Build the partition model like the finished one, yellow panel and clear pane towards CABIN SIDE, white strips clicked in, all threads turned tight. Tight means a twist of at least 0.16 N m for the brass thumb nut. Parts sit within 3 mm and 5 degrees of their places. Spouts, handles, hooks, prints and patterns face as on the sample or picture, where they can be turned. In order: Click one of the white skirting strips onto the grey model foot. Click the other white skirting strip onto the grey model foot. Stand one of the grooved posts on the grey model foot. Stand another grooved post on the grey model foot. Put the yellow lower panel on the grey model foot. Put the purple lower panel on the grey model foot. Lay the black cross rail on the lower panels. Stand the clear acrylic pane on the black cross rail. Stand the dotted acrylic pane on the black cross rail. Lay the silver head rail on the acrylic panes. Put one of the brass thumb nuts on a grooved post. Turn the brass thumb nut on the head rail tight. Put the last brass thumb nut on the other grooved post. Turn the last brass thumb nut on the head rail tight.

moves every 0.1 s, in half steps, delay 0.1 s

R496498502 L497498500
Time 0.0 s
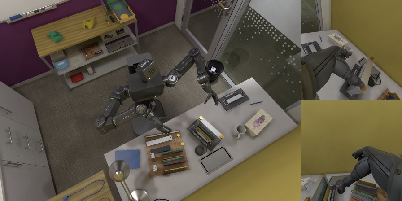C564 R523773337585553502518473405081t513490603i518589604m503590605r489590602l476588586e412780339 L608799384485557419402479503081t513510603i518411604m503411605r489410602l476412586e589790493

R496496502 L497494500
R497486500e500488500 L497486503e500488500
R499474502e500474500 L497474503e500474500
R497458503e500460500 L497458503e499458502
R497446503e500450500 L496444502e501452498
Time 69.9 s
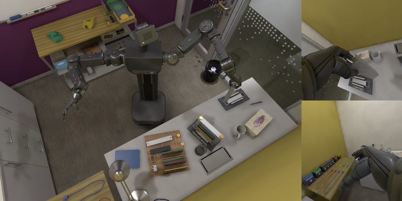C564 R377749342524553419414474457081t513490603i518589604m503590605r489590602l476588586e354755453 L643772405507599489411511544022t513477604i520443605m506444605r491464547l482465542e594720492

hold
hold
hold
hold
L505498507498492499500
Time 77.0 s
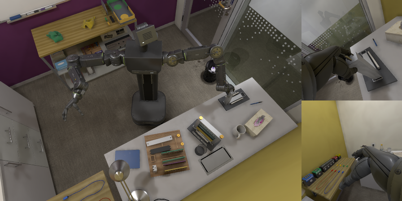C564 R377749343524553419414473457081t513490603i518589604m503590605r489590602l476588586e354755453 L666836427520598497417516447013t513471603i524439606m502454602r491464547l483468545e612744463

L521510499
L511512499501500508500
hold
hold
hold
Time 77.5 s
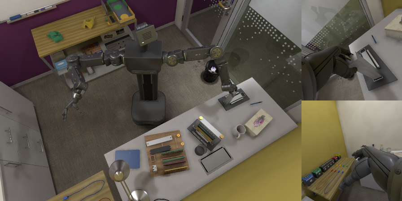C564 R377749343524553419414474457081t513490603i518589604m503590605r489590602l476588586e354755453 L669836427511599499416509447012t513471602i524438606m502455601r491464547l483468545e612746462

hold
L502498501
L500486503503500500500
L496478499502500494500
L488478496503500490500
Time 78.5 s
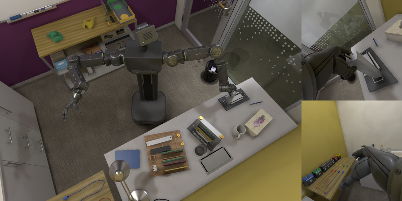C564 R377749343524553419414473457081t513490603i518589604m503590605r489590602l476588586e354755453 L667833425520598502417518447006t513467601i523441606m503457600r491464547l483468545e612745462

L491512498
L496510502500500497500
hold
hold
hold
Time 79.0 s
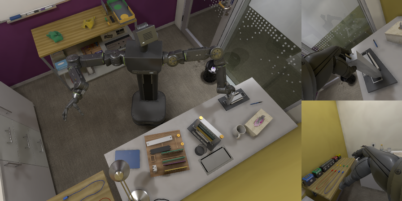C564 R377749343524553419414473457081t513490603i518589604m503590605r489590602l476588586e354755453 L666835424523597503418521447006t513467601i523441606m503457600r491464547l483468545e612746461

L499496502497494500500
L497494503494488501500
L499492504494482501500
L501492506493480499500
L501494506494484501500
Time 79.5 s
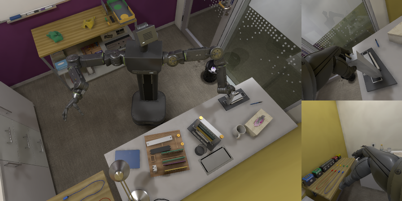C564 R377749343524553419414473457081t513490603i518589604m503590605r489590602l476588586e354755453 L666834425523597502421520441006t513467601i523441606m503457600r491464547l483468545e612746461

L499496504494488501500
L497500503
hold
hold
hold
hold
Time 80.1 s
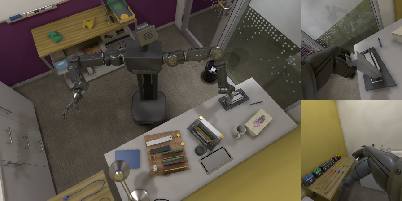C564 R377749343524553419414473457081t513490603i518589604m503590605r489590602l476588586e354755453 L666834425523597501426518436006t513467601i523441606m503457600r491464547l483468545e612747461

hold
hold
L497500503
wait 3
L496504507
L494512513499498502500
L496516512
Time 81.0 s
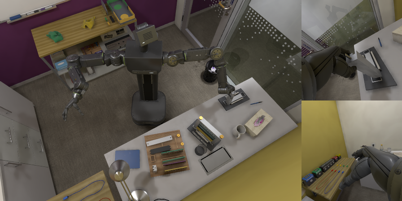C564 R377749343524553419414473457081t513490603i518589604m503590605r489590602l476588586e354755453 L665835425523597501426518436006t513467601i523441606m503457600r491464547l483468545e612747461

L496516507
L499512504498500499500
L497508503
L492508506
L488508508
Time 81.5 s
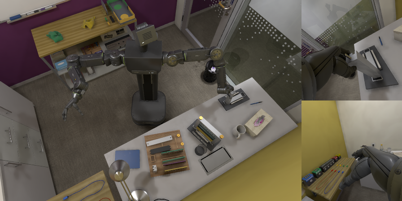C564 R377749343524553419414474457081t513490603i518589604m503590605r489590602l476588586e354755453 L664837427523597500426517435005t513467601i523441606m503457600r491464547l483468545e612748460

L488508511500500503500
L491506511502500507500
L506504508501500514500
L520504504504500521500
L533504501504500527500
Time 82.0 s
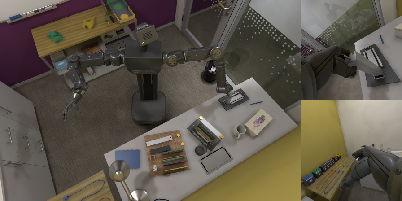C564 R377749343524553419414474457081t513490603i518589604m503590605r489590602l476588586e354755453 L663837428519598501426515435005t513467601i523442606m503457601r491464547l483468545e612747461

L537506499504500527500
L530512498502502523500
L521516499502500517500
hold
Li496516496
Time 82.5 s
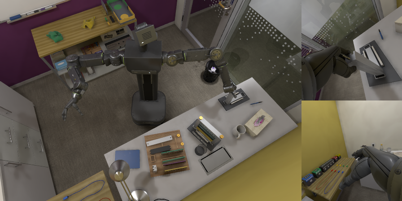C564 R376749343524553419414474457081t513490603i518589604m503590605r489590602l476588586e354755453 L668836428506600503424506435005t513467601i523442606m503457601r491464547l483468545e612748460

Li497512497
L501518498502502504500
hold
L501518498
hold
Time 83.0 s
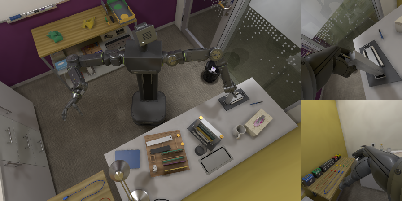C564 R376749343524553419414474457081t513490603i518589604m503590605r489590602l476588586e354755453 L669837428506600503424506435004t514464600i524440605m503457600r491464547l483468545e612749460

L503512500
L501500498
L498494496502500501500
L492490494503498497500
L486490491504498493500
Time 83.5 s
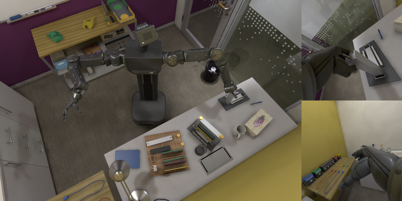C564 R377749343524553419414473457081t513490603i518589604m503590605r489590602l476588586e354756453 L669836427505600503424506435003t514464600i524439606m503458600r491464547l483468545e612749460

L482490490505498491500
L482494490503498490500
L485500490503498490500
L488506493504498493500
L493510496
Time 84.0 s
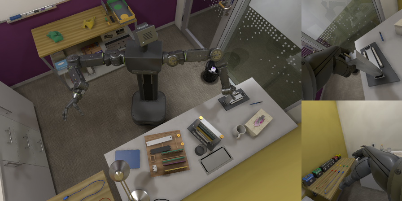C564 R377749343524553419414473457081t513490603i518589604m503590605r489590602l476588586e354755453 L666835426511599506426512434003t514463600i524439606m503458600r491464547l483468545e612749459

L496510499
hold
hold
hold
L500500503
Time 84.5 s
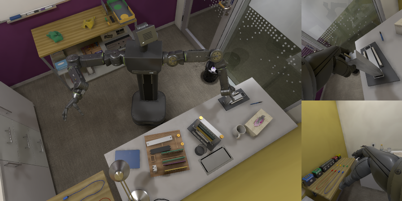C564 R377749343524553419414473457081t513490603i518589604m503590605r489590602l476588586e354755453 L665837425513599508426515434003t514463600i524439606m503458600r491464547l483468545e613750458

hold
L500498503498500499500
L497494503498498493500
L496488505497498487500
L496484505496498486500
L496484505496498486500
L496492505
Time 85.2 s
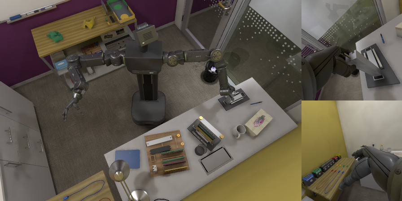C564 R377749343524553419414473457081t513490603i518589604m503590605r489590602l476588586e354755453 L665836425518598506427518433003t514463600i524439606m503458600r491464547l483468545e612749459

L497498503
hold
hold
hold
hold
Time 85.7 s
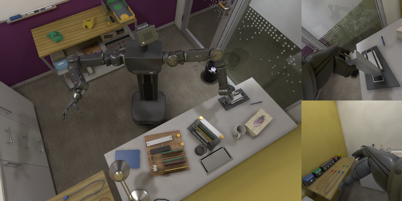C564 R377749343524553419414473457081t513490603i518589604m503590605r489590602l476588586e354755453 L665835425521598505429519433003t514463600i524439606m503458600r491464547l483468545e612749459

L496506505496502502500
L494514508492504504500
L495518509
L495516506
L497510503497500500500
L497512503
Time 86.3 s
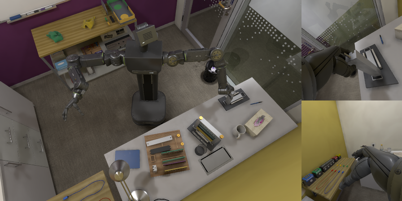C564 R377749343524553419414473457081t513490603i518589604m503590605r489590602l476588586e354755453 L665837426520598502427516433003t514463600i524439606m503458600r491464547l483468545e612748459

L493512505
L490512510
L488510511500500503500
L493510512501500508500
L506508508501500514500
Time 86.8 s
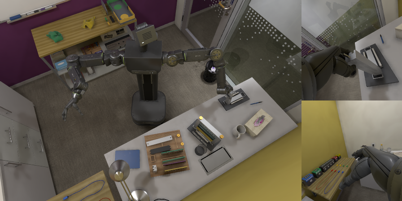C564 R377749343524553419414474457081t513490603i518589604m503590605r489590602l476588586e354755453 L662838427521598501428516433003t514463600i524438606m503458599r491464547l483468545e612748460

L520506504502500523500
L533506501504502527500
L537510499504502529500
L530514498504502524500
L521518496503500518500
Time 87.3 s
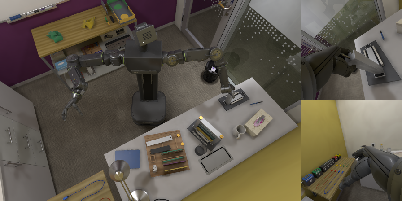C564 R376749343524553419414474457081t513490603i518589604m503590605r489590602l476588586e354755453 L666837428509600503426509433002t514463600i525439606m503458600r491464547l483468545e612748460

L511520499
L506522499
hold
hold
hold
L500510497
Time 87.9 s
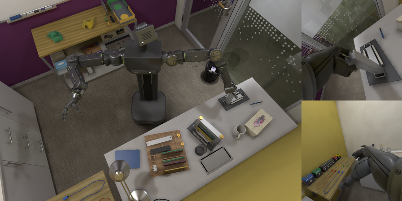C564 R376749343524553419414474457081t513490603i518589604m503590605r489590602l476588586e354755453 L668837428504600504426505433002t514463600i525438605m503458599r491464547l483468545e612750458

L495500496502502504500
L491496492504500498500
L486496491505500494500
L482498490505500491500
L479500491505500491500
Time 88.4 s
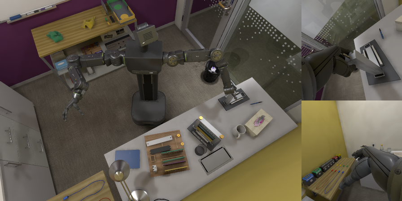C564 R378749343524553419414473457081t513490603i518589604m503590605r489590602l476588586e354756453 L667837426506600505426508434002t514463600i524438606m503458599r491464547l483468545e612749459

L485504493
L491508498
L497508500
hold
hold
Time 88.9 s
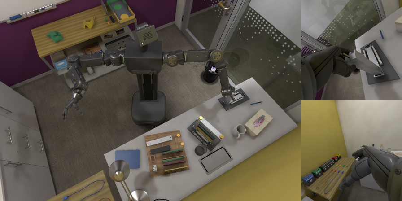C564 R377749343524553419414473457081t513490603i518589604m503590605r489590602l476588586e354755453 L665837425510599507426512434002t514463600i524438606m503459599r491464547l483468545e612750458

hold
L500500503497500495500
L500494503495500491500
L499492504493500489500
L499490504495498491500
L499494504
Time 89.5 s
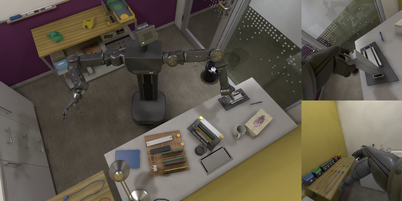C564 R377749343524553419414473457081t513490603i518589604m503590605r489590602l476588586e354755453 L665837425514599505427514433002t514463600i524438606m503459599r491464547l483468545e612749458

hold
L499500502498500499500
hold
hold
hold
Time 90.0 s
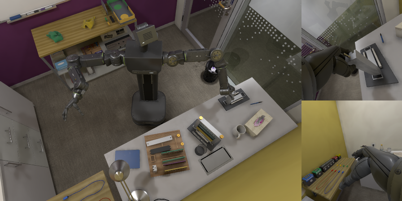C564 R377749343524553419414473457081t513490603i518589604m503590605r489590602l476588586e354755453 L665837425516599504428515433002t514463600i524438606m503459599r491464547l483468545e612749459

L496494499501498498500
L491490495501496498500
L489490494503494497500
L489492494
L491496495500494497500
L491498495500496497500
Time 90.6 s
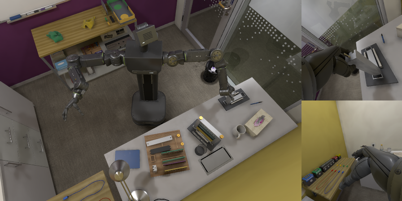C564 R377749343524553419414473457081t513490603i518589604m503590605r489590602l476588586e354755453 L664835424517598505429516431002t514463600i524438606m503459599r491464547l483468545e612749458

hold
hold
L499498502500498500500
L499498502
hold
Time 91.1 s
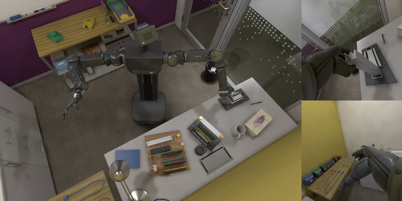C564 R377749343524553419414473457081t513490603i518589604m503590605r489590602l476588586e354755453 L663835423518598506431517430002t514463600i524438606m503459599r491464547l483468545e612750458

hold
L499500502
L497504503500498500500
L497506503
L497506503
L491504505
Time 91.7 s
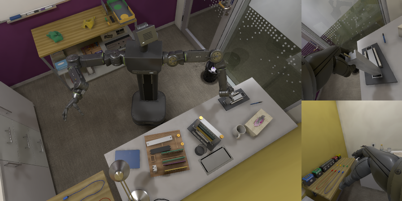C564 R377749343524553419414473457081t513490603i518589604m503590605r489590602l476588586e354755453 L663836423518598506432517429002t514463600i524438606m503459599r491464547l483468545e613751457

L485502509
L487500510
L492498509500500503500
L506496505501500511500
L520496501503500518500
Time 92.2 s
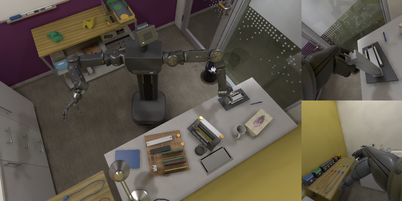C564 R377749343524553419414473457081t513490603i518589604m503590605r489590602l476588586e354755453 L661837424518598506432517429002t514463600i524438606m503459599r491464547l483468545e612750458

L531496497504500521500
L534498497502500523500
L527500496503500518500
L517502498501500511500
L507502501501500506500
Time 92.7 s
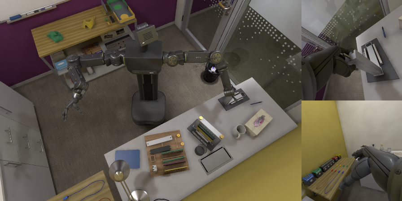C564 R377749343524553419414473457081t513490603i518589604m503590605r489590602l476588586e354755453 L666837424504600508430508429002t514463600i524438606m503459599r491464547l483468545e613753456

hold
hold
hold
L500498500502502501500
L504498498502502504500
L504502498
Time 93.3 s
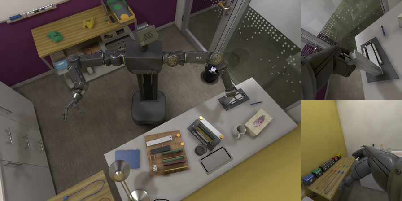C564 R377749343524553419414473457081t513490603i518589604m503590605r489590602l476588586e354755453 L667838424501600509430507429002t514463600i524438606m503459599r491464547l483468545e613754455

L504508498503500503500
L502506501502500501500
hold
hold
L499498502
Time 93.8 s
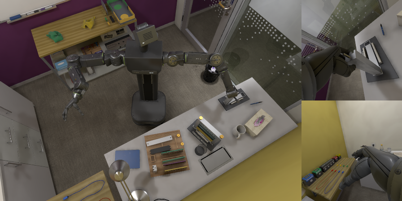C564 R377749343524553419414473457081t513490603i518589604m503590605r489590602l476588586e354755453 L668839423499599510429506430002t514463600i524438606m503459599r491464547l483468545e613756453

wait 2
Lt498513501i500501500m499490503
Lt498518501m499491502
Lt498521502m500491502
L497498503t498513501m500490502
Lt499502501m499490502
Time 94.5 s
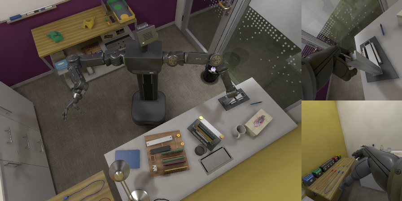C564 R377749343524553419414473457081t513490603i518589604m503590605r489590602l476588586e354755453 L668839423499599510429506430021t512478601i524439606m502450601r491464547l483468545e613756453

Lt500496500m499490502
Lt501495500m499490501
Lt501496500m499490500
Lm499490500
hold
